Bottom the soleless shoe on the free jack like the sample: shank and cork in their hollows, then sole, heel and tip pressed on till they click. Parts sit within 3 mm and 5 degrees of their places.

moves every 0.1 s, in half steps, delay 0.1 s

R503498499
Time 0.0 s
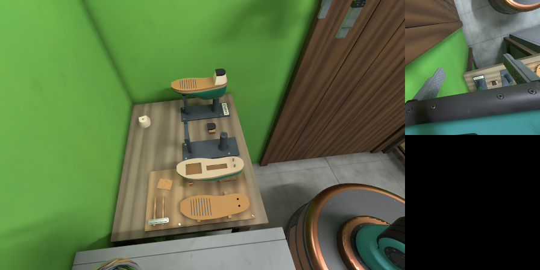C553 R584563390500600500504500400110

R496502491
R484512479
R464524455501500503500
R445538436500500504500
R429550419499498511500
R419556412499496515494
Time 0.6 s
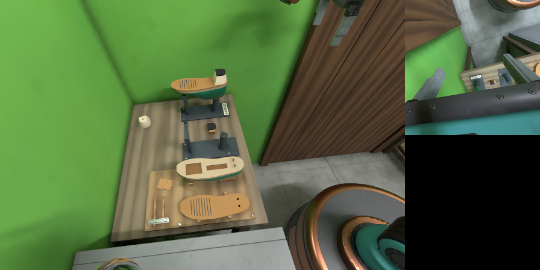C553 R579567385499600500504500400110

R413560410498496521500
R410560408498496526495
R408560407497496528500
R406558406497496528494
R406558406497494528500
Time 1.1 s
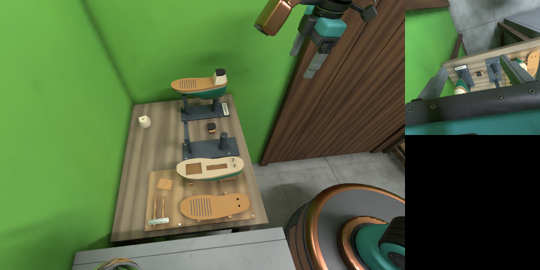C553 R558581365484599499507500400093

R405558408497494528495
R405558408497494528500
R405558408497496528492
R405556408495496529500
R405556408495496529500
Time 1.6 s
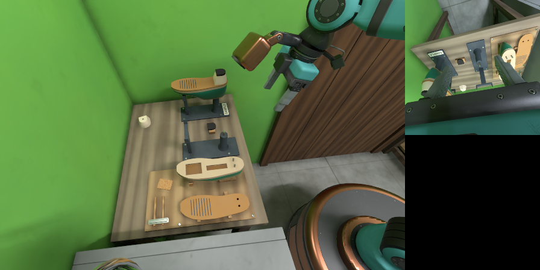C553 R538594347466594497510500401080

R404556410495494529500
R404558410497494528500
R406558410496496527500
R406558410496496525500
R412560413496496521500
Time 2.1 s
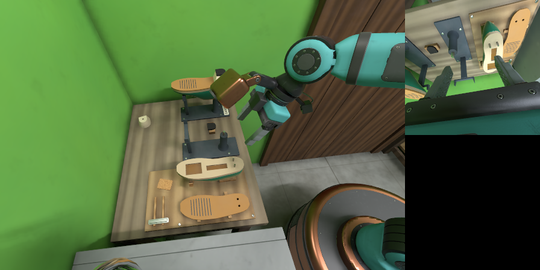C553 R517606328450586493514500401080

R416560418496498516500
R431554432499498511500
R449546450
R471530470
R487514487498500504500
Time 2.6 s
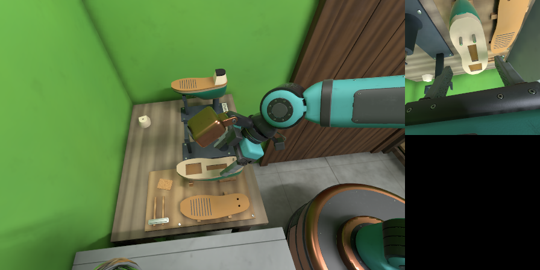C553 R502618314443581492515501401080

hold
hold
R501498498500500500500
hold
R501498498
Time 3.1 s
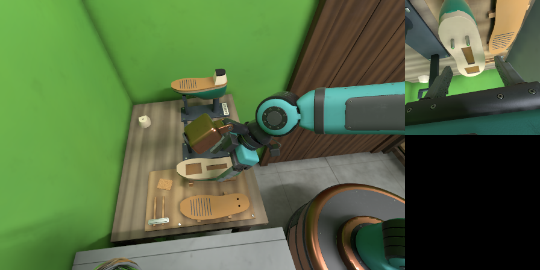C553 R501620313442581491515500401080

R503500499
R503510499
R503522499
R503536499
R504544497
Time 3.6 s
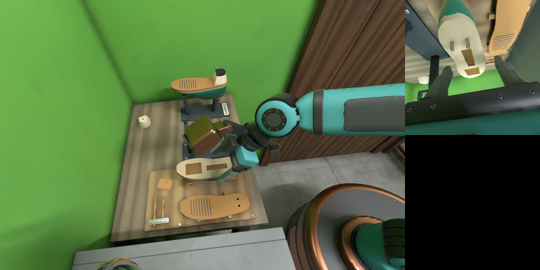C553 R501622313442581491515500401080

R504542497
R504532497
hold
R503506499
hold
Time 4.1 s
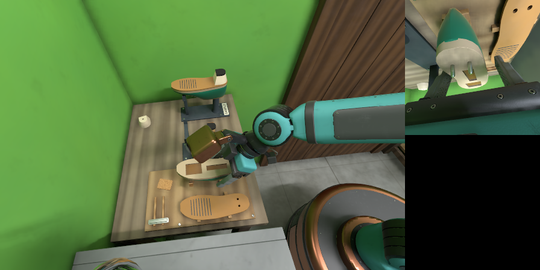C553 R501629313442581491515500401080

R502498501500500500460
R503496499500500500460
R503496499500500500460
R501496498500500500460
R501496498500500500490
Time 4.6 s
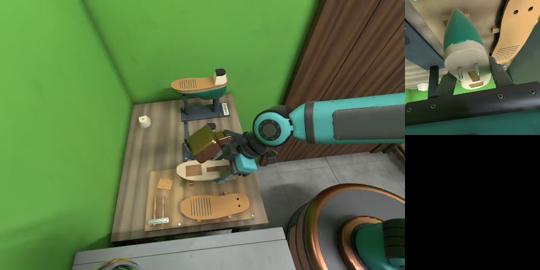C553 R501629313442581491515500401055

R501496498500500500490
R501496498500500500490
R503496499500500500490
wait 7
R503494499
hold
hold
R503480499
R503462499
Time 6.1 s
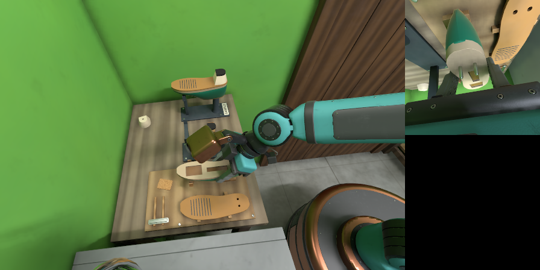C553 R501629313442581491515500401051

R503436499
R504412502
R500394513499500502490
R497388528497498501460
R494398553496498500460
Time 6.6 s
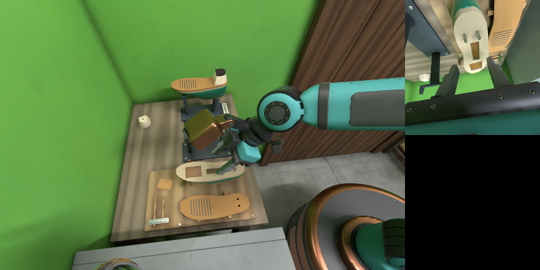C553 R501612315442581490515499401047

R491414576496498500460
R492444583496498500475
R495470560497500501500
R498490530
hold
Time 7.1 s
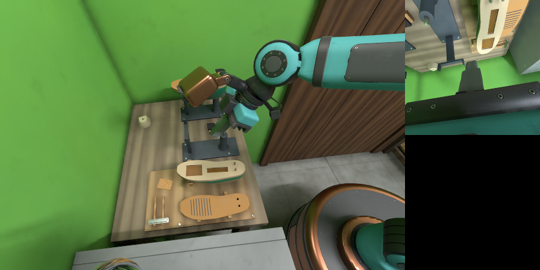C553 R500601328442581487516496401000

hold
R502498496
R504508488
R506522474500502500540
R509540455502504501540
R511556438503508499540
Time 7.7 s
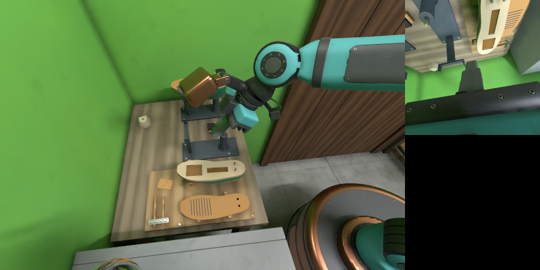C553 R500602327442581488516496401000

R512564428504510500540
R512566428504510500540
R510556445504508500540
R507544463503504499540
R504526482500502500540
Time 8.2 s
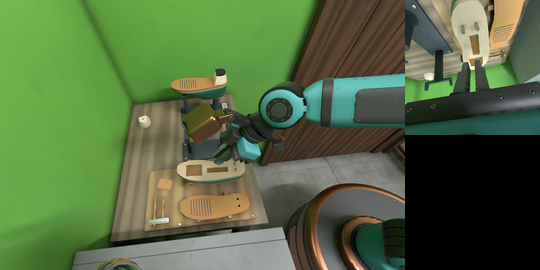C553 R502616313442581494509499400032

R504512493500500500540
R504502497
hold
hold
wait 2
R502508501
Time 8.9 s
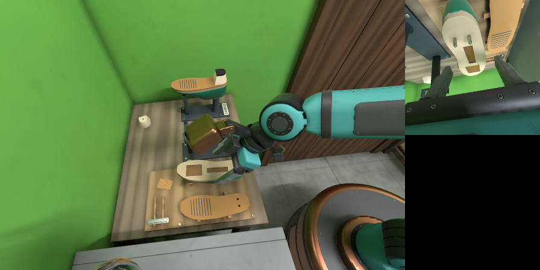C553 R502618312442581494509499400080

R502522501
R502538501
R502546501
R502542501
R503534499
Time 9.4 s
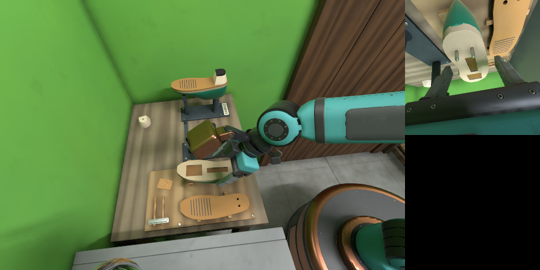C553 R502626312442581494509499400080

R503520499
hold
hold
R501498498500500500460
R501498498500500500460
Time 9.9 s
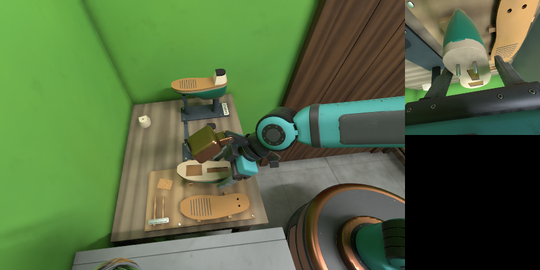C553 R502629312442581494509499400072

R501496498500500500460
R503498499500500500490
R502498501500500500490
R502498501500500500490
R503498499500500500490
R501498498500500500490
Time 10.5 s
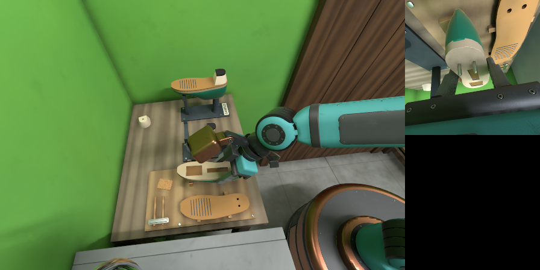C553 R502629312442581494509499400053

hold
hold
R501498498500500500490
R501498498500500500490
R501498498500500500490
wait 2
R500482500
R502464501
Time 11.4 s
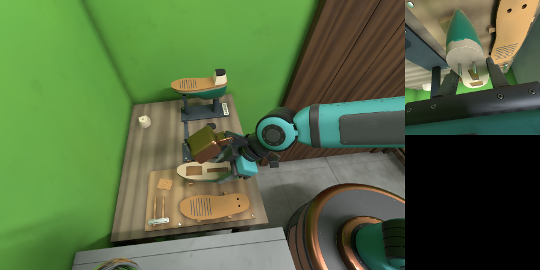C553 R502629312442581494509500400050

R502436501
R503412504
R502390514501498503500
R498382530501496503500
R495392555501494503500
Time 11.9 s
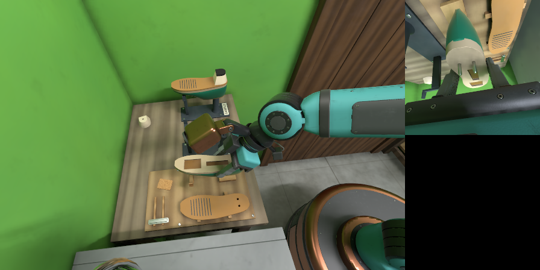C553 R502614313442581494510499400050

R491412580502494501500
R488442604502494501500
R487470614502494501500
R487494610
R490514596502496501500
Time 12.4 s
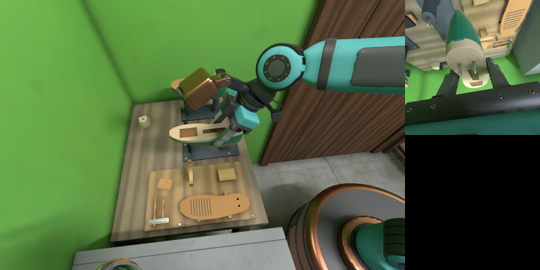C553 R500600332442581492514500401050

R494524566
R497528537
R500520513
hold
R503500499499500502500
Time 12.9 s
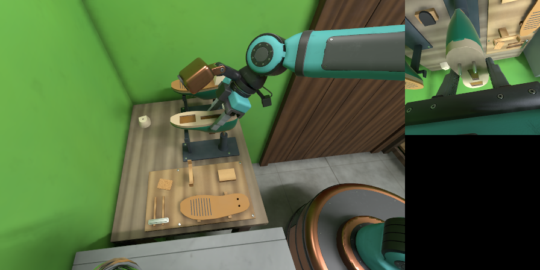C553 R498605343442581491516501401050

hold
hold
hold
R504504497
R504514497
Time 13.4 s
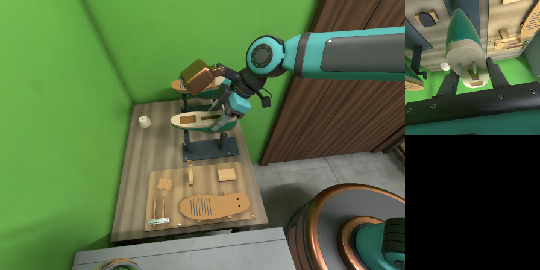C553 R499606343442581491516500401050

R504522497
R504524497
R504522497
R503522499
R503512499500500500490
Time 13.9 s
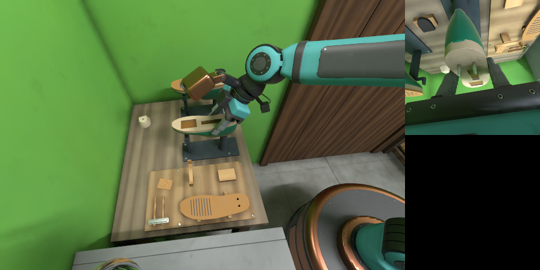C553 R499611343442581491516500401053

R503504499500500500490
R504498497500500500490
R502498496500500500490
R501498498500500500490
R501498498500500500490
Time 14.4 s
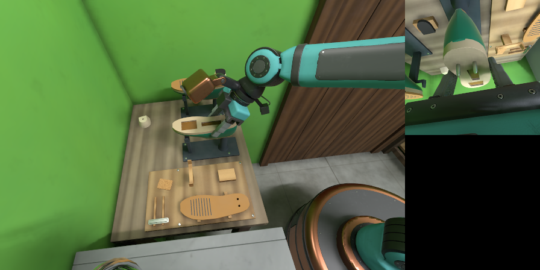C553 R499612343442581491516500401058

hold
hold
R503496499
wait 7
R501496498500500500514
hold
hold
hold
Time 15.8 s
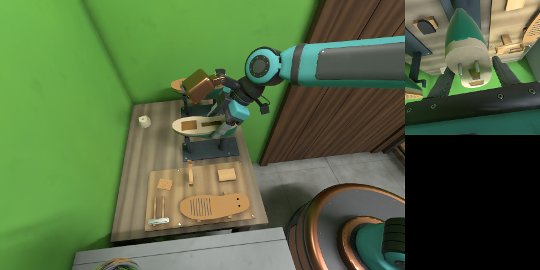C553 R499612343442581491516500401073

hold
hold
R504480497
R502458496
R496432489
R487420478500500500496
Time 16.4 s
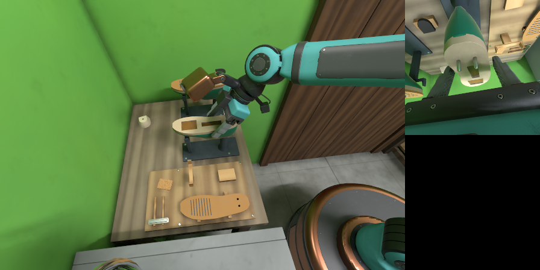C553 R499610343442581491516500401073

R468434448
R450456421502502501490
R436490396499502502500
R429514386501502503490
R427532383498502504500
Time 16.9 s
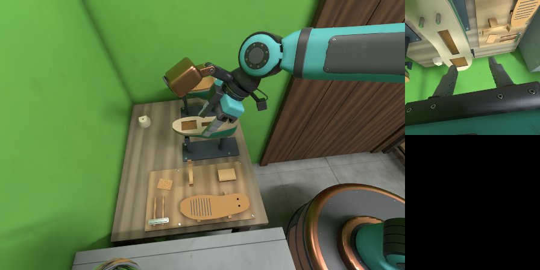C553 R491599332442581492515500401059

R427542383498502504490
R428548385498502504500
R429554386498504504488
R430560389
R432562390
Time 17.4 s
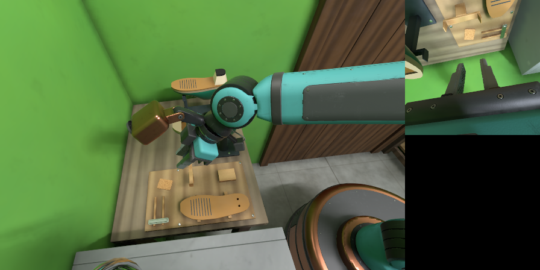C553 R474609306440580493512500401027

R433568393501502503500
R435574398
R443584409498502504500
R454588423498502504500
R469580446
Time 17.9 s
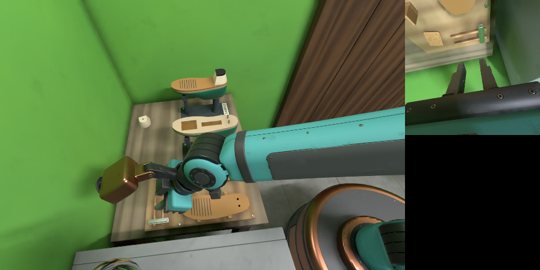C553 R460623287440579494511501401027

R484562470
R495538488
hold
hold
hold
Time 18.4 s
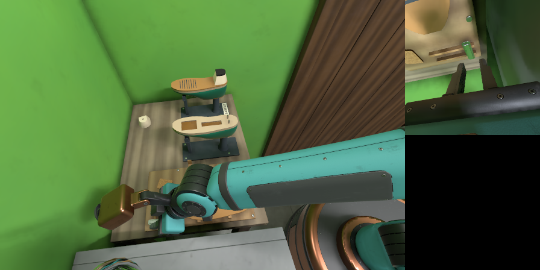C553 R456636281439579494510500401027

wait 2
R503506499
R502516501
R502522501
R502522501
R503514499
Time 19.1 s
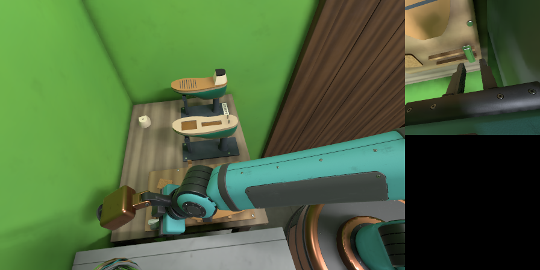C553 R456639281439579494510500401027

hold
hold
hold
R502496501500500500480
hold
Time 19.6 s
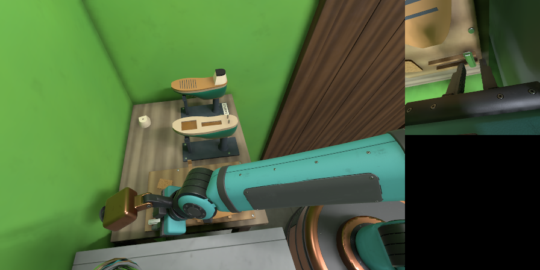C553 R456640281439579494510500401026

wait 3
R501500498500500500497
hold
hold
R500482500
R502460501
R508426511
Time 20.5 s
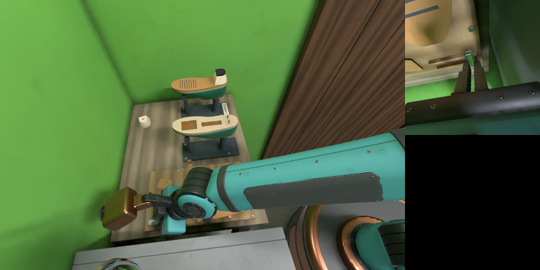C553 R456638281439579493510500401008

R518402522
R528390543
R539390560
R551402577
R558414590
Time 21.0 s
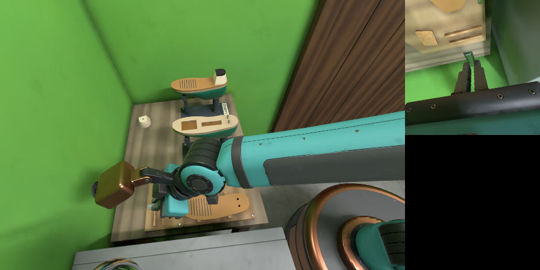C553 R462618290439579493511500401008

R565432598
R569442604
R571454607
R572460610
R572466610
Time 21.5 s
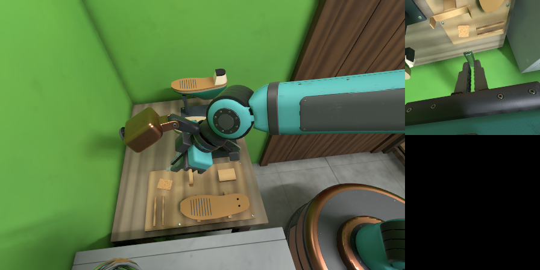C553 R476606311439579493511500401008

R572468610
R573472613
R574478611
R569488604
R559500588
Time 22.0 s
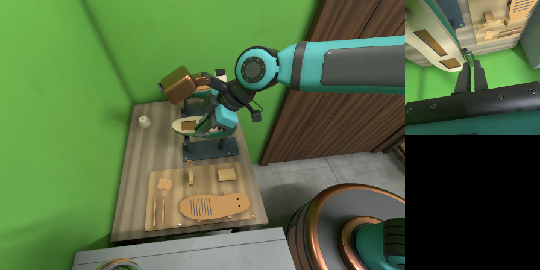C553 R492601334438579493511500401008

R541512561
R525522535
R511518514
hold
hold
